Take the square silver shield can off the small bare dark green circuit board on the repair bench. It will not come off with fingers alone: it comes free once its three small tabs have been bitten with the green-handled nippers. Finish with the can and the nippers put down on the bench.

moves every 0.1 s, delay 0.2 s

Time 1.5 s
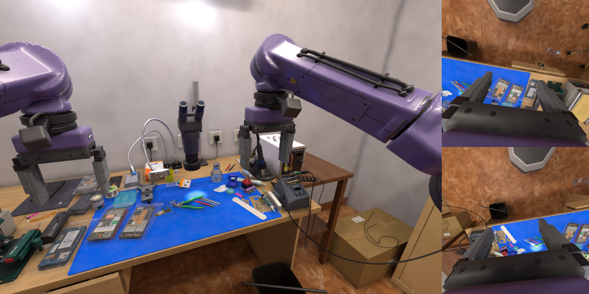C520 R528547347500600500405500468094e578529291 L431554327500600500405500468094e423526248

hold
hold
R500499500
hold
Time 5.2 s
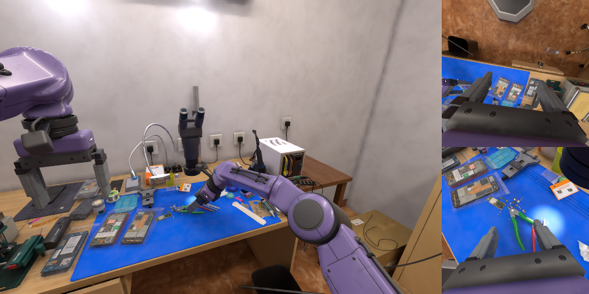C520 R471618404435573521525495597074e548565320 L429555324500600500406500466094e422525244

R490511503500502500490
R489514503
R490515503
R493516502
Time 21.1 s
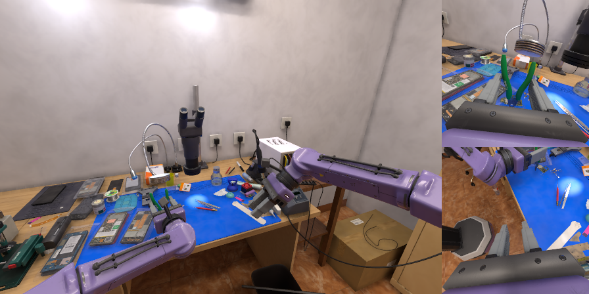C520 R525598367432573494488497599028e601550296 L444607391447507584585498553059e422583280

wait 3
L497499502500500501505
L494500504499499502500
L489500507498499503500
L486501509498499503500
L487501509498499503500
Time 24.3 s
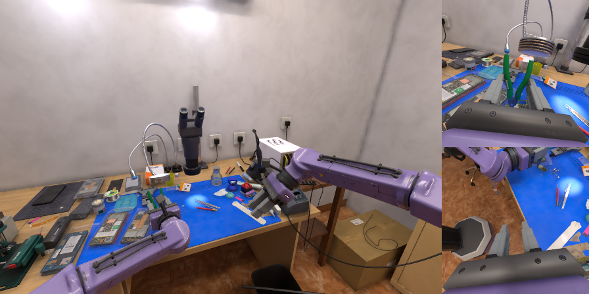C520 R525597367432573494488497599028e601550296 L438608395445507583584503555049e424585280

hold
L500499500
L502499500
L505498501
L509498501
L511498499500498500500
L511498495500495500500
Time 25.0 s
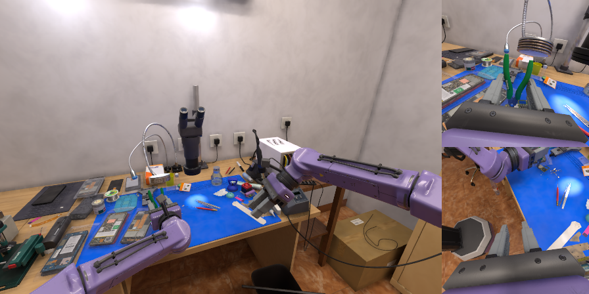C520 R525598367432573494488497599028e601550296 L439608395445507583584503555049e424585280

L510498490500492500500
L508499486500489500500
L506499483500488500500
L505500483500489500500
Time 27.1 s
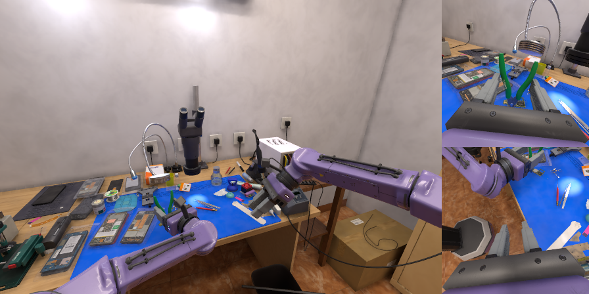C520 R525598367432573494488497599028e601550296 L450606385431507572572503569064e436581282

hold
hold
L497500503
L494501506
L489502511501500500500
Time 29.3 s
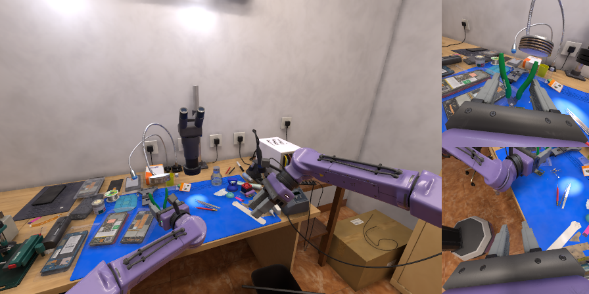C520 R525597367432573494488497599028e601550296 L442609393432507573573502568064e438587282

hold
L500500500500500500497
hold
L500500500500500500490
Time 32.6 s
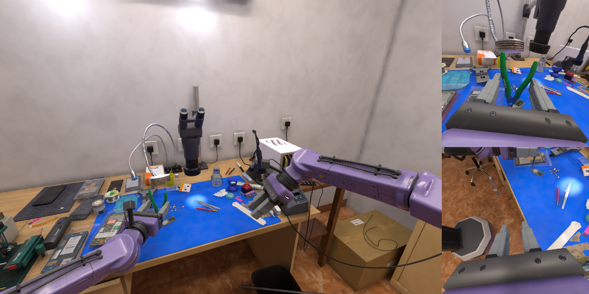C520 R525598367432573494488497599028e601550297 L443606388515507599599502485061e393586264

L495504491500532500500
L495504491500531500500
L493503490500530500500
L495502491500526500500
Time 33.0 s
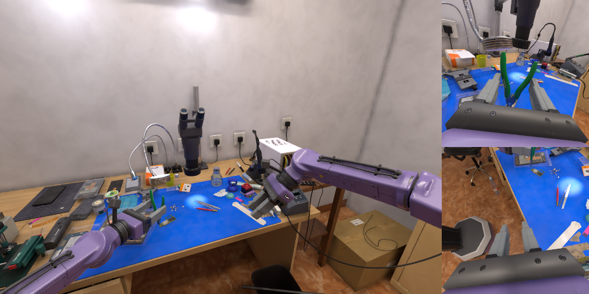C520 R525598367432573494488497599028e601550297 L443606385548507587587502451061e388596258

L496501492500520500500
L498501495500512500500
hold
hold
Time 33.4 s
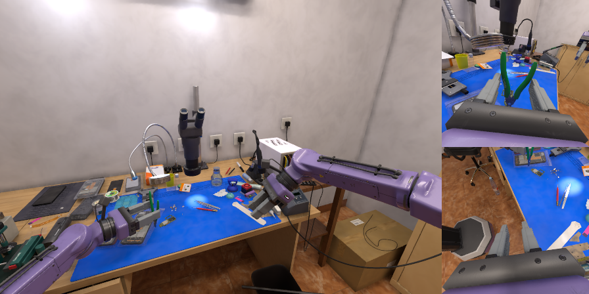C520 R525598367432573494488497599028e601550296 L441607382571507570571502429061e391602260

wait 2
L502500503500500499500
L504500508499501498500
L507501514498501497500
L508502519497501497500
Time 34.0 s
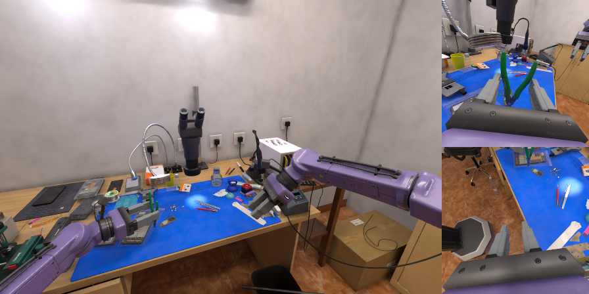C520 R525598367432573494488497599028e601550297 L441607382573507568568502427061e392603261

L508503518497501497500
L506504515
L503503509
L502503505
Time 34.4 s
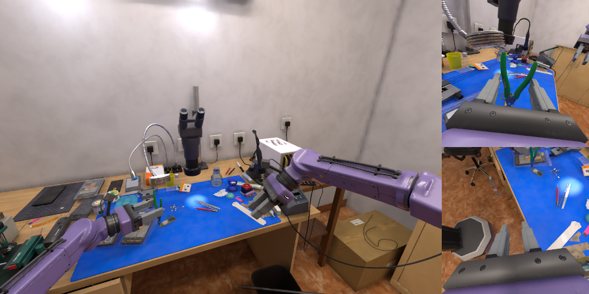C520 R525598367432573494488497599028e601550296 L443608387574507567567497426061e399602267

hold
hold
L500501500
L501501500
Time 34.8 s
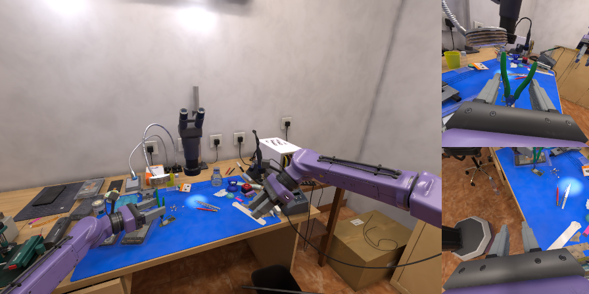C520 R525598367432573494488497599028e601550296 L444609390574506567567496426061e402602269

hold
hold
L500501500
L500501500500500499492
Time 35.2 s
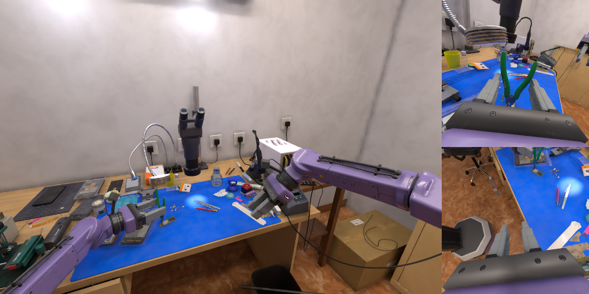C520 R525598367432573494488497599028e601550297 L444610390574506567567496426061e402602269

hold
hold
hold
L500499500500500500497
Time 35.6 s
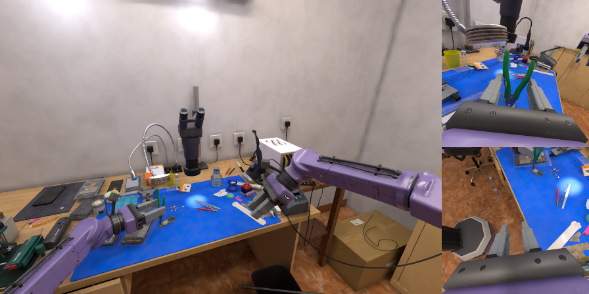C520 R525598367432573494488497599028e601550297 L444610390574506567567496426053e403602269

L500499500500500500497
L500499500500500500497
hold
L500500500500500500490
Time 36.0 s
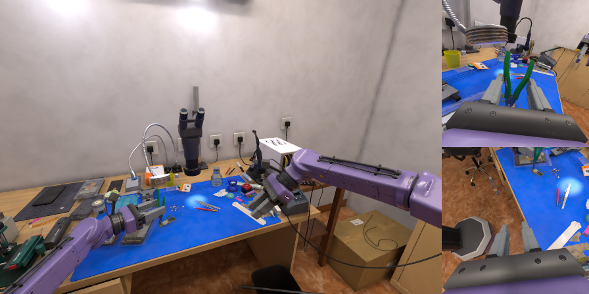C520 R525598367432573494488497599028e601550297 L444610390574506567567496426049e403602269

L500500500500500500490
L500500500500500500490
L500500499500500500490
L500499499500500500490
hold
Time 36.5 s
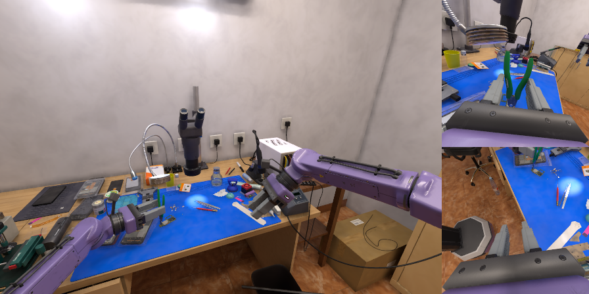C520 R525598367432573494488497599028e601550296 L444610390574506567567496426047e403602269

hold
L500498500
L500496500
L500493500
L499491500
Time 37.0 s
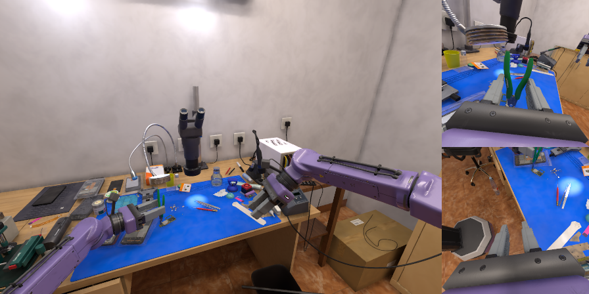C520 R525598367432573494488497599028e601550296 L444610390574506567567496426047e403602269

L499491499
L499493499
hold
L500498500
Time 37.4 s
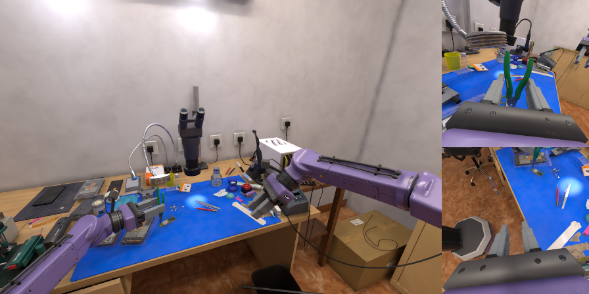C520 R525598367432573494488497599028e601550296 L444607390574506567567496426047e402601269

hold
hold
L499500498
L498500495501500500509
L496502491502500500500
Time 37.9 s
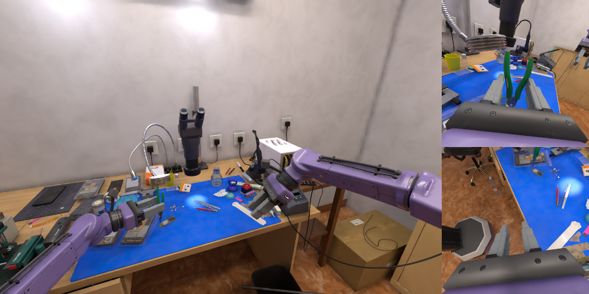C520 R525598367432573494488497599028e601550296 L444606390574506567567496426047e402601269

L496503488504501500510
L494504486504501500507
L495503486504501500500
L495503488503500500504
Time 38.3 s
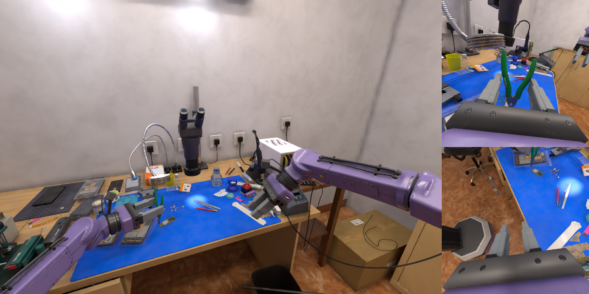C520 R525598367432573494488497599028e601550296 L443607387574505567567497426057e399602267

L497503490503500500500
hold
hold
L499500499
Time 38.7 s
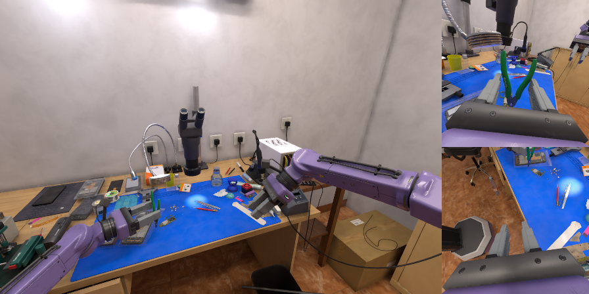C520 R525598367432573494488497599028e601550297 L442608383574502567567500426058e395604263

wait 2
L501499503
L503500508
L506500515499499500500
L507501519
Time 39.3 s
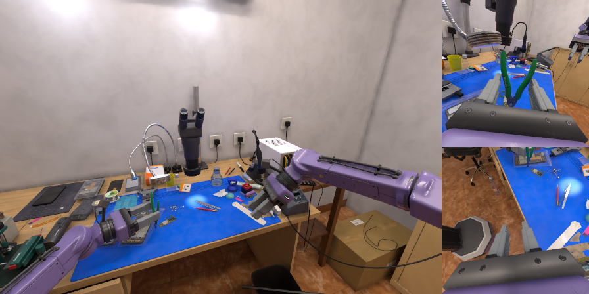C520 R525598367432573494488497599028e601550297 L441608383574502567567501426058e395605263

L507502518499498499500
L505503514
L503504508
hold
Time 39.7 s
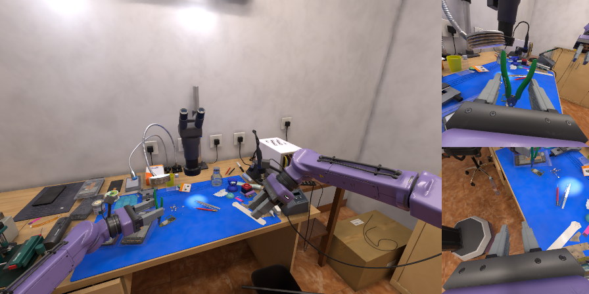C520 R525598367432573494488497599028e601550296 L443609388574502567567500426058e400604267

hold
L500501500
hold
hold
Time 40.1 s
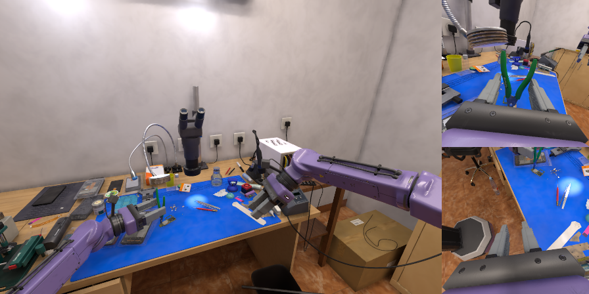C520 R525598367432573494488497599028e601550296 L444610390573502568568499427058e403604269

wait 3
L500500500
hold
L501500501
L501500501
L501500501
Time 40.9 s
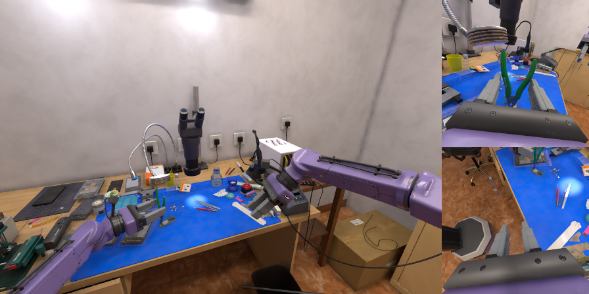C520 R525598367432573494488497599028e601550296 L444610391573502568568499427058e403604269

hold
hold
hold
L500500500500500500492
hold
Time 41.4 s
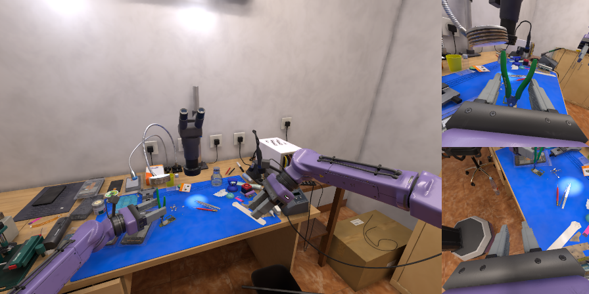C520 R525598367432573494488497599028e601550296 L444610391573502568568499427058e404604270

hold
hold
L500500500500500500496
hold
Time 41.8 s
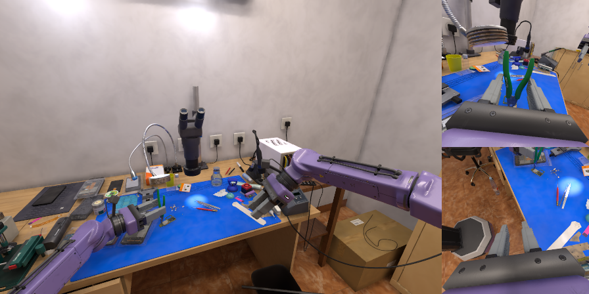C520 R525598367432573494488497599028e601550297 L444610391573502568568499427051e404604270

hold
hold
L500500500500500500490
L500500500500500500490
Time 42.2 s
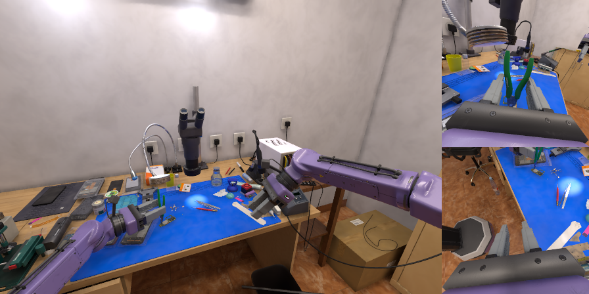C520 R525598367432573494488497599028e601550297 L444610391573502568568499427048e404604270

L500500499500500500490
L500499499500500500490
hold
hold
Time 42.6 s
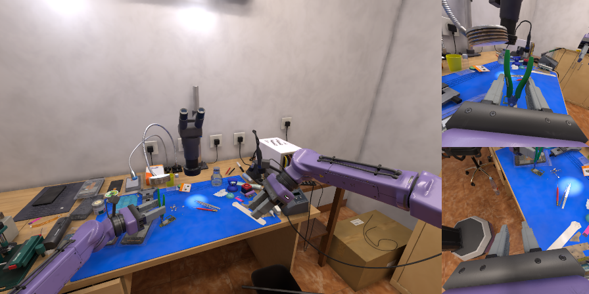C520 R525598367432573494488497599028e601550296 L444610391573502568568499427045e404604270

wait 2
L500499500
L500497500
L500494500
L500492500
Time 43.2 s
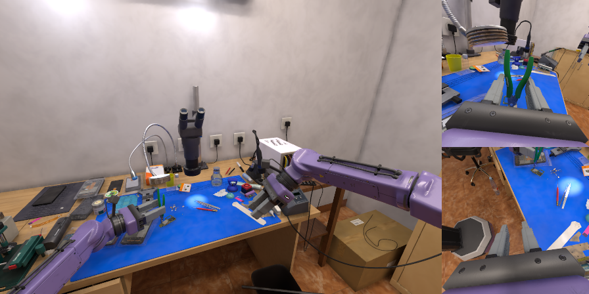C520 R525598367432573494488497599028e601550296 L444610391573502568568499427045e404604270

L500491500
L500492500
L500493500
hold
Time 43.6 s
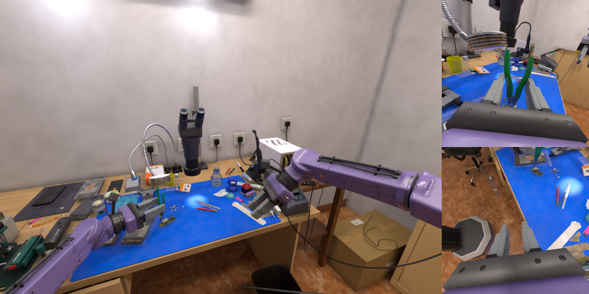C520 R525598367432573494488497599028e601550297 L444608391573502568568499427045e403603270

hold
hold
hold
L506500499e501506499
L513501497501501500500e501506499
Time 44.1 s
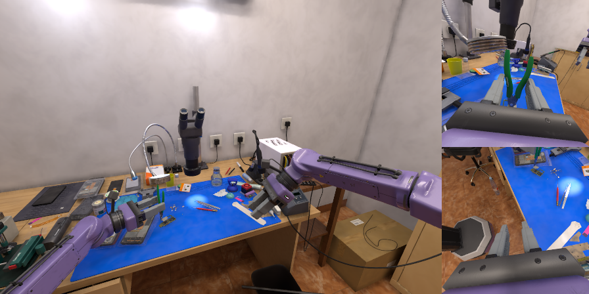C520 R525598367432573494488497599028e601550296 L444606391573502568568499427045e403602270

L524502496e501507499
L532502494501502501500e501505499
L539502493501502501500
L541502493501502501500
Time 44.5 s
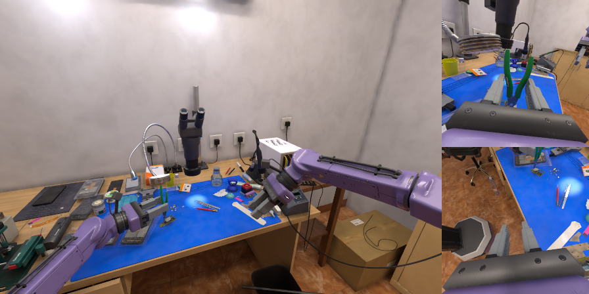C520 R525598367432573494488497599028e601550296 L449607390574502568568500426045e403603269

L537503494501502501500
L530505495
L519507496500502500500
L510508498500501500500
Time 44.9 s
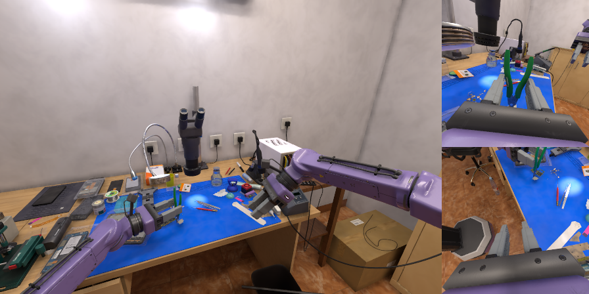C520 R525598367432573494488497599028e601550297 L461608388575502566566501425045e404605269

L504508499
L501506500500500500510
L500504500
hold
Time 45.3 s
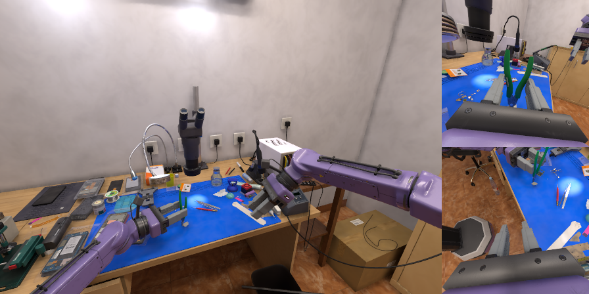C520 R525598367432573494488497599028e601550297 L465610388576502565565502424045e405606270

hold
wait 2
L500497499
L500495499
L500492498498501503500
